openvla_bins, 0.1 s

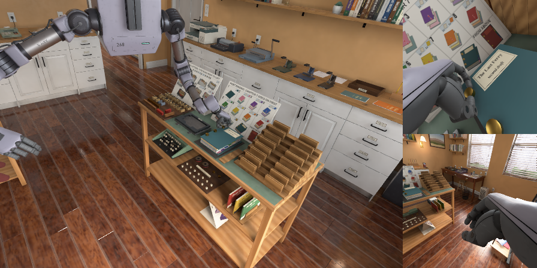R -592 54 826, 26 49 83, 91 18 -39, 14, tips 15 32 125, 22 62 125, 5 61 126, -11 40 66, -27 37 60. L 140 -40 1527, -9 82 56, -89 19 -42, 7, tips 15 -30 108, 22 -60 109, 5 -44 70, -11 -40 62, -27 -38 56. Base. Camera 867, 8 -82 -56

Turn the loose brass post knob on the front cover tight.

128 128 128 128 128 128 37 128 128 128 128 128 128 128 128 128 128 128 128 128 128 128 129 128 128 125 165 153 0 128 128 128 128 128 128 128 128 127 128 128 127 128 128 128 128 128 128
